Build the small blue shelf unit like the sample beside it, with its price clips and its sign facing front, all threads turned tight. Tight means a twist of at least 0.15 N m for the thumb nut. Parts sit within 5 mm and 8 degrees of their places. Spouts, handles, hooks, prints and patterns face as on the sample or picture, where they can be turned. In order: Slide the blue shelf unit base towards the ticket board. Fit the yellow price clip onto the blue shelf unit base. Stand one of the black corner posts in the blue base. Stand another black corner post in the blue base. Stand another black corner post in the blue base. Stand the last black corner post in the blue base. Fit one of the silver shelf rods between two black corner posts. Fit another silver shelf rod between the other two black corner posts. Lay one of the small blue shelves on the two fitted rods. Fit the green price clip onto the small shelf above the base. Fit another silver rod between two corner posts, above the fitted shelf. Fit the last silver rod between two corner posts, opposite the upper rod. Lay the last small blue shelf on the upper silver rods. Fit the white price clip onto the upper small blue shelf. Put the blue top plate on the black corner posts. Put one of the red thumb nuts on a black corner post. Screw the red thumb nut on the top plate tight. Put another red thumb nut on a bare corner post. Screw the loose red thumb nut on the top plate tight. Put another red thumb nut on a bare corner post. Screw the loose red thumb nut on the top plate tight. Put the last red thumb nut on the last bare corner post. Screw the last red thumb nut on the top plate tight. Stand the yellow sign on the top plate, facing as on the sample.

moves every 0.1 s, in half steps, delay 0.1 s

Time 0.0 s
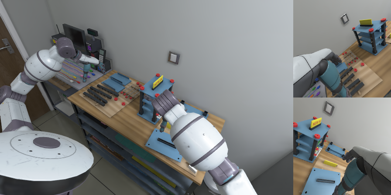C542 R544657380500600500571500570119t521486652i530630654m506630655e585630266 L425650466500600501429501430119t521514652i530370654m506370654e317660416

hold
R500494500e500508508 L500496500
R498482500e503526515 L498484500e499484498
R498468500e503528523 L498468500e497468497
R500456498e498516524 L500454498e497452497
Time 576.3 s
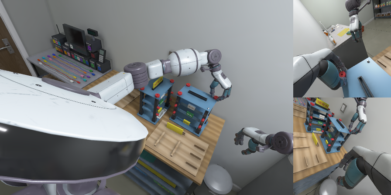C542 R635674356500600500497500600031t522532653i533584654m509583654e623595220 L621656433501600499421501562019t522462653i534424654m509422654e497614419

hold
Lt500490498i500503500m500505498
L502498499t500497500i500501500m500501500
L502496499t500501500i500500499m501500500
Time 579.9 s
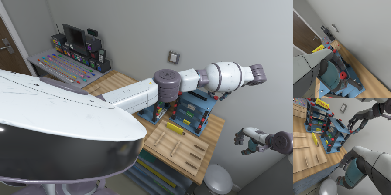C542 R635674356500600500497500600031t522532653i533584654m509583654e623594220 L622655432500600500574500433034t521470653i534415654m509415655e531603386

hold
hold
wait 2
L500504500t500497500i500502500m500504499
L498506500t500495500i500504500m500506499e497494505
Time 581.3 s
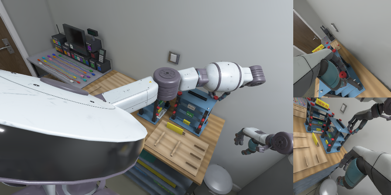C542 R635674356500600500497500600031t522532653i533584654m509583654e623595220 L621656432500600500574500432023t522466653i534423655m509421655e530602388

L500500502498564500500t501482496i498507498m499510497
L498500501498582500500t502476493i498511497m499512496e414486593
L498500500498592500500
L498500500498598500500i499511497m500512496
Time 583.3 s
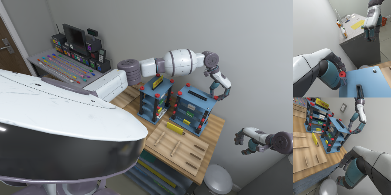C542 R635674356500600500497500600031t522532653i533584654m509583654e623594220 L621655433501600499405501532018t522463653i534425654m509423654e487614425

Lt500484495i499506498m499508497
Lt500482495i499507498m499510497
Lt500484495i499506498m499509496
hold
Lm500509496
hold
L500500500500502500500
L500500502500514500500e514494493
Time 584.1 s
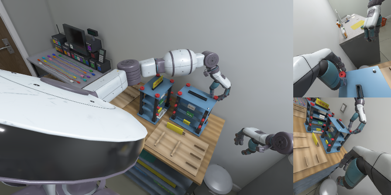C542 R635674356500600500497500600031t522532653i533584654m509583654e623594220 L621655433501600499405501532019t521463653i534424654m509423654e487614425

L501500502500528500500
L502500500500544500500
L502500500500550502500t501481495i499507498m499510497
L502500500500534502500t501479494i499508498m499511496
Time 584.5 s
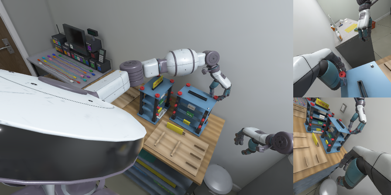C542 R635674356500600500497500600031t522532653i533584654m509583654e623594220 L621655433501600499413501549019t521463653i534424654m509423654e493614421

Lt501477493i498510497m499512495
hold
hold
Lt501484495i499506498m499509496
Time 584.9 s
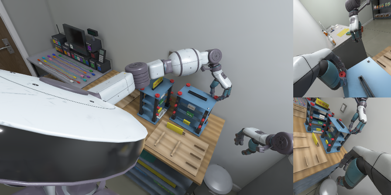C542 R635674356500600500497500600031t522532653i533584654m509583654e623594220 L621656433500600499421501562018t521463653i533424654m509423654e498613418

hold
Lm500509497
hold
hold
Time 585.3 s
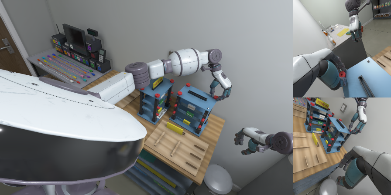C542 R635674356500600500497500600031t522532653i533584654m509583654e623594220 L621656433500600499421501562019t521463653i533424654m509423654e498613418

L500498500t500488497i500504499m499506498
L500496500t500497499i500501499m499502499
Lt500501500i499500500m499500500
L502494500i499499500
Lt500501500m500499500
L500494500502496500500i500499500
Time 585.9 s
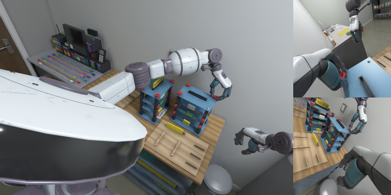C542 R635674356500600500497500600031t522532653i533584654m509583654e623594220 L621655433500600499421501562023t521465653i533423654m508422655e499613418

L500498498500478500500t500503500i500497500m501496500
L500500500500458500500t500505500i500492500m501493500e449500533
L498502501500442500500t500505500
L498500500500432498500t500502500
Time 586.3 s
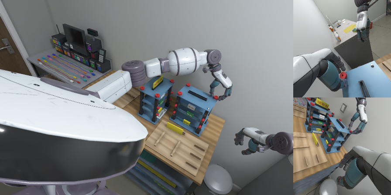C542 R635674356500600500497500600031t522532653i533584654m509583654e623594220 L621654433499600499410500544031t521469653i533418655m509417655e494613421

L499498498500428498500
L499498498500426498500t500499500e458468521
L500500498500426498500e476482513
L502500499500424500500e496522501
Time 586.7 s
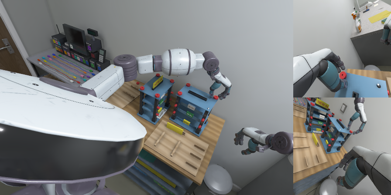C542 R635674356500600500497500600031t522532653i533584654m509583654e623594220 L621654433500600499400500492035t521470653i533415655m509415655e483609427

L503506497502420500500e517560488
L504500499502416500500i501500500e534560477
L502498499502408500500
L500502498504414501500
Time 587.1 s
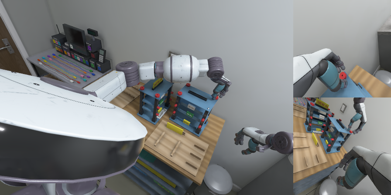C542 R635674356500600500497500600031t522532653i533584654m509583654e623594220 L621654433501600497423499437035t521470653i534415655m509414655e485617425

L500496498504450501500
hold
L498502501501498502500
hold
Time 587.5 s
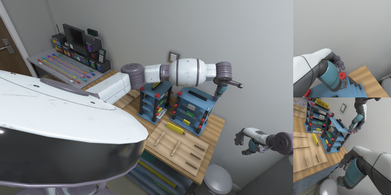C542 R635674356500600500497500600031t522532653i533584654m509583654e623594220 L622654432501600499446500416035t521470653i534415655m509414655e492617422

hold
hold
hold
hold
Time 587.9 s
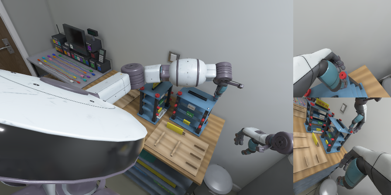C542 R635674356500600500497500600031t522532653i533584654m509583654e623594220 L621654433501600499446500416035t521470653i534415655m509414655e492617421

hold
L500502502i500501500m500501500
L500504502t500496500i500504500m500505500
Lt500495500i500505500m500506500
L500504502i500505500m500506500
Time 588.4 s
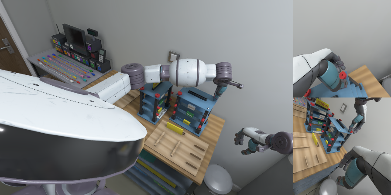C542 R635674356500600500497500600031t522532653i533584654m509583654e623594220 L621655433501600499446500416033t521469653i534416655m509416655e492617421

Lt500496500i500505500m500506500
Lt500496500i500505500m500506500
Lt500501500i500505500m500501499
L500500500500502500500i500505500
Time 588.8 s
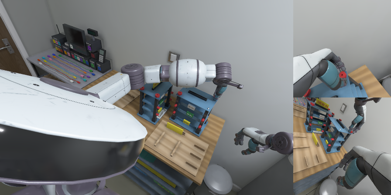C542 R635674356500600500497500600031t522532653i533584654m509583654e623594220 L621655433501600499446500416022t522465653i534422655m509422655e492617421

L499500498500518500500i500505500
L499500498500538500500t500494499i499502499m499504499
L498500500498560500500t501485497i498506498m499508498
L498500501498572500500t502476493i498509496m499512496e460506521
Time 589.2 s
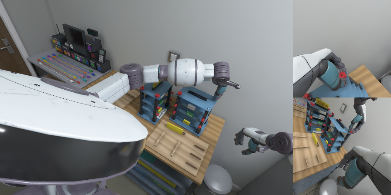C542 R635674356500600500497500600031t522532653i533584654m509583654e623594220 L621655433500600500435500424022t522466653i534426655m509422654e490618423

L498500501499552498500t502476493i498511496
Li498512496m499512495
Lt501477493
L500500500500500500500
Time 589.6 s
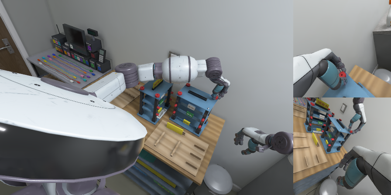C542 R635674356500600500497500600031t522532653i533584654m509583654e623595220 L621655433501600499413500451018t522463653i534426654m509423654e484619426

Li498511496
hold
hold
hold
L500498500500514500500
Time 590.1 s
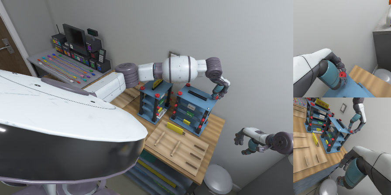C542 R635674356500600500497500600031t522532653i533584654m509583654e623595220 L621655433501600499413500451018t522463653i533426654m508424654e484619426

L500498500500530500500
L498500501498548500500
L498500501498562500500
L500498502500568500500t500477492m500512495
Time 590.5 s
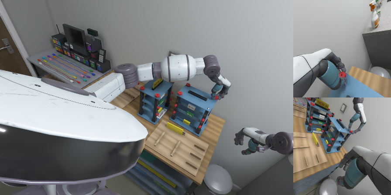C542 R635674356500600500497500600031t522532653i533584654m509583654e623595220 L621655433500600499403500475018t522463653i533426654m508424654e483620426

L500500502500564500500
L500498500498540500500
L500498500e507494498
hold
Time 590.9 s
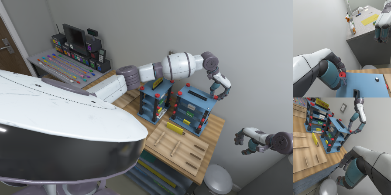C542 R635674356500600500497500600031t522532653i533584654m509583654e623595220 L621655433501600499401501512018t522463653i533426654m509424654e486622425

hold
hold
hold
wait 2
L500498500500522500500
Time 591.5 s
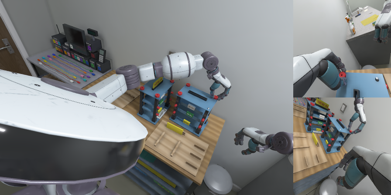C542 R635674356500600500497500600031t522532653i533584654m509583654e623595220 L621655433500600499401501511018t522463653i533426654m509424654e486621425

L500498500500544500500t499477493i499510497
L502500500500562500500
L502500500500574500500
L502498500500562500500
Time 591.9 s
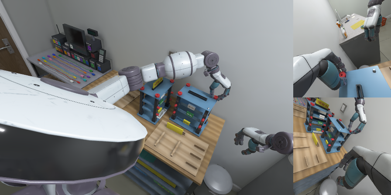C542 R635674356500600500497500600031t522532653i533584654m509583654e623595220 L621655433501600499407501538018t522463653i534426655m509424654e491622422

L502498500500532502500
L502498500500510502500
hold
hold
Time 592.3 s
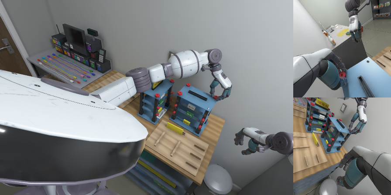C542 R635674356500600500497500600031t522532653i533584654m509583654e623595220 L621655433500600499422501562018t522463653i534426655m509424654e500619416

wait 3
Lt498483495i498508497m500509496
L502496500t499494499i499503499m500503499
L502494500t500501500i500499500m500499500
L502494500
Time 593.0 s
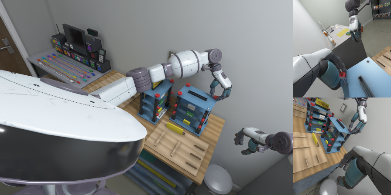C542 R635674356500600500497500600031t522532653i533584654m509583654e623595220 L621655433500600499422501562019t522464653i534426655m509424654e500619416

L502494500i500499500m500499500
L502494500500498500500t499500500m500499500
L502498499500482500500t499502500i500497500m500497500
L500500498500460500500t499506500i500491500m500493500e454508530
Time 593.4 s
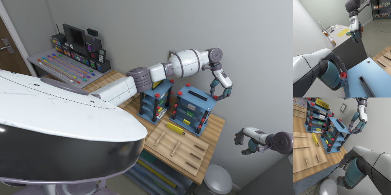C542 R635674356500600500497500600031t522532653i533584654m509583654e623595220 L621654433500600499421501562022t523466654i534424655m509422655e500619416

L498502500500440500500t499507499
L498498501500428500500
L498500500500424500500t500500499i499498500m500498500
L501500496502424499500t500497500e463526516
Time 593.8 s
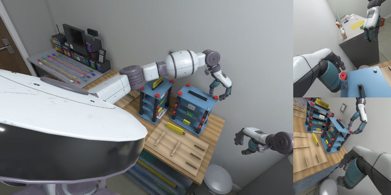C542 R635674356500600500497500600031t522532653i533584654m509583654e623594220 L621654433499600499404500526036t521472653i534415655m509416655e490620423

L501500494502420499500e486556497
L503502497500414498500e512580476
L502498500502408499500e528558470
L500502500502404500500
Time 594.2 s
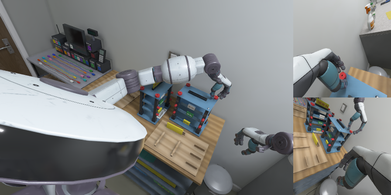C542 R635674356500600500497500600031t522532653i533584654m509583654e623594220 L621654433500600498405500468035t521470653i533415655m509415655e486630422

L500498500504416501500
L502496499504452501500
hold
L498502501501498502500
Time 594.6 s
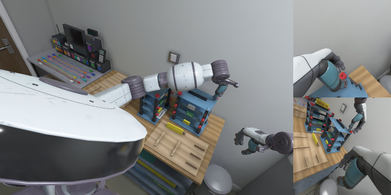C542 R635674356500600500497500600031t522532653i533584654m509583654e623594220 L622654433502600499437500423034t521469653i533415655m509415655e493633418

hold
hold
hold
hold
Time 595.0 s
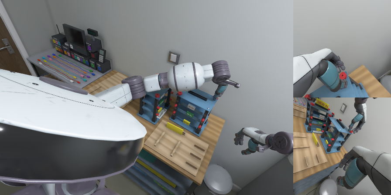C542 R635674356500600500497500600031t522532653i533584654m509583654e623594220 L621654433501600499437500422034t521469653i533415655m509415655e494633417

hold
L500504500i500502500m500501500
L498506500t500497500i500506500m500504500
L498506500t500496500i500506500m500505500
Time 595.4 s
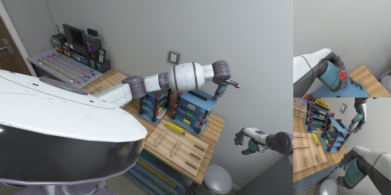C542 R635674356500600500497500600031t522532653i533584654m509583654e623594220 L621654433501600499437500422034t521469653i533415655m509415655e494633417

L500504502i500506500m500505500
Lt500496501i500506500m500505500
L500502500i500506500m500505500
Lt500499500i500507500m500505500
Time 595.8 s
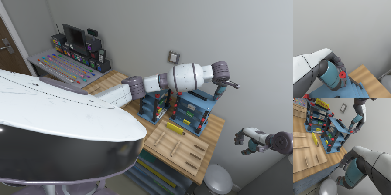C542 R635674356500600500497500600031t522532653i533584654m509583654e623594220 L621655433501600499437500422024t522466653i533422655m509421655e493633417

L498500500500502500500t500495499i500504499m500502499
L498500500500518500500t501486496i499507497m500505497
L499502498500538500500t502477493i498510495m499509495
L500500498498560500500t502476492i498512495m499510495
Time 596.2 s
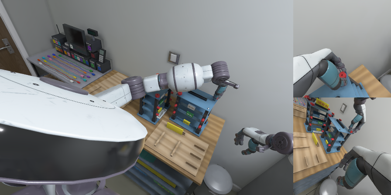C542 R635674356500600500497500600031t522532653i533584654m509583654e623594220 L621655433500600500433500425020t522464654i534425655m509423654e492634418

L500500500498572500500i498513496m499510496e471498518
L500498502499552498500t500478493
Lt498478493
Lt496478493
